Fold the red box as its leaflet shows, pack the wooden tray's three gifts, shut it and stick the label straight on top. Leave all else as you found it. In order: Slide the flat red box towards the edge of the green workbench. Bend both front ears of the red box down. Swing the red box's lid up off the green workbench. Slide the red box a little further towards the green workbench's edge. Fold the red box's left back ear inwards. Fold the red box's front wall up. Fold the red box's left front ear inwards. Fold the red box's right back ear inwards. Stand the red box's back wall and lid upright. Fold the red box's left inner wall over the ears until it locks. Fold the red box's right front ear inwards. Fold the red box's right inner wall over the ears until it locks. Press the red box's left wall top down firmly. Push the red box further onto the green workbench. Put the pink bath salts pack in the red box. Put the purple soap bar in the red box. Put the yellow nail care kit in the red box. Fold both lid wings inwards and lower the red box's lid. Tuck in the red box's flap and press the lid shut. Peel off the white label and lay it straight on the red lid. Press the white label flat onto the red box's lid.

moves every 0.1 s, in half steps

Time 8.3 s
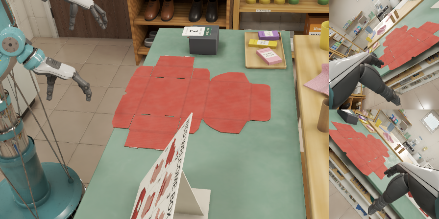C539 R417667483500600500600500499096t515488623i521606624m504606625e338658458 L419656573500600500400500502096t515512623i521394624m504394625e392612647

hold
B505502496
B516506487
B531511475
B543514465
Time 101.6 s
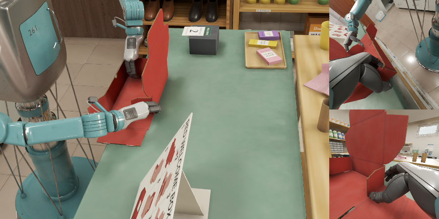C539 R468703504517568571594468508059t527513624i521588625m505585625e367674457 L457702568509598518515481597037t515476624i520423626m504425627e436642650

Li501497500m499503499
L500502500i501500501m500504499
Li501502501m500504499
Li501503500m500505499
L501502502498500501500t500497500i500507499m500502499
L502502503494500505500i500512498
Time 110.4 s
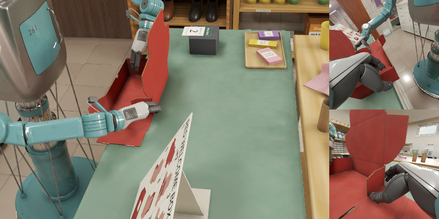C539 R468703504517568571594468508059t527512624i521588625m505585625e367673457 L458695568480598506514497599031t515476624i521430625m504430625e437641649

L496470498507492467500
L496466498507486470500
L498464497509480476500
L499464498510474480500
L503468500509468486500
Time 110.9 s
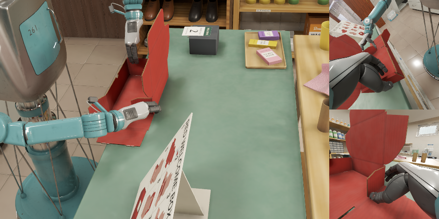C539 R468703504517568571594468508059t527512624i521588625m505585625e367673457 L458686568504599513498487599031t515476624i521430625m504430625e437635654

L504474502507466490500
L505482504507466490500e506486498
L505488506509468488500
L507492510508468487500
L510498510508468487500
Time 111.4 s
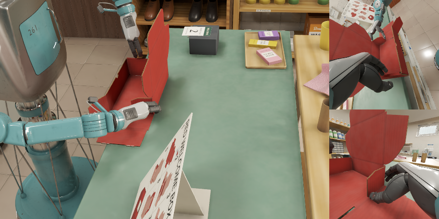C539 R468703504517568571594468508059t527512624i521588625m505585625e367673457 L459681570510597522466483593031t515476624i521430625m504430625e438633654

L510506510506476491500
L508514507504486495500
L502520503500494497500
L501522502
L501522502
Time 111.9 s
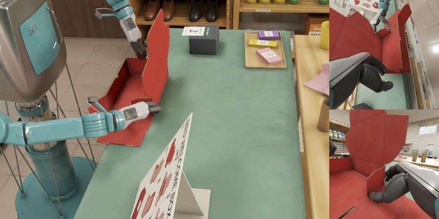C539 R468703504517568571594468508059t527512624i521588625m505585625e367673457 L461684571512596525454483587030t515476624i521432625m504430625e437635653

L500524503503500500500
L499524506i500496501
Li501495502
Li501493502
Li501492503
Li501491503
Li501490503
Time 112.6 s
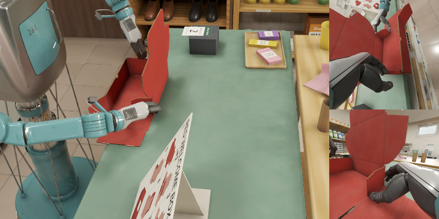C539 R468703504517568571594468508058t527513624i521588625m505585625e367673457 L461684571513596524454485587029t515476624i520435624m504430625e437635653

Li502489503
R504508502498494504500t492494500i500499500 L499520508t500506500i502483502m500495500
R513498508500486510500t491492500i500500501m500503500 L499512508t500511500i502475501m500489500
R518484497500484510500t491491500i500502500m500505500 L500494507505498504500t500516500i502466499m500485500
R512468473500490507500t491493500i500503500m500505500 L502468506t500516500i502461497m500484500
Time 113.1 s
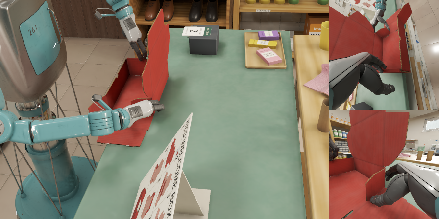C539 R470701503507569572595474516068t518505624i521589625m505588625e373672456 L461683572512596525453483587062t515489625i522407625m504417625e437635654

R502462443502496503500t495496500 L501460494501504502500i500487499
R495468414503500500500 L497484482497514502500i499506501
R481478422490498497500 L499508468492526506500i498512502
R459486463467490493500 L500512457489534508500i499508501
R441488495450478487500 L498506454486538508500
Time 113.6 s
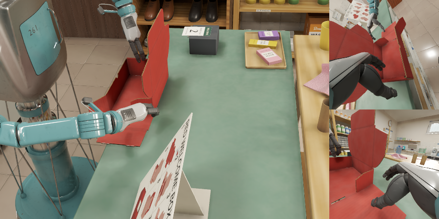C539 R464695488506579562593474524073t515503624i521591625m505590625e369665447 L460681565512598517472486595074t515497624i521408625m504409625e439634651

R433486501448468487500 L497506452486540508500
R433486498451460492500 L498512451486540505500
R432490499459452499500 L497516450488540504500
R432490506468446501500 L497524452488540504500
R429486516477442502500 L498536461491536504500
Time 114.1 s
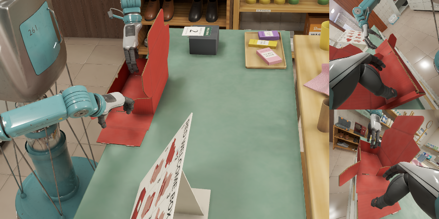C539 R445692487493596528573486567073t515503624i521591625m505590625e365655437 L460685551510599502509497600073t515497624i521409625m504409625e441637644

R434482522488438497500 L504550472498528507500e508518464
R443478528497438490500 L507558480501518512500e508518461
R450476530504438485500 L506554485503510510500
R453476531506440481500 L502544496
R451480532508440477500 L498534504500500500500
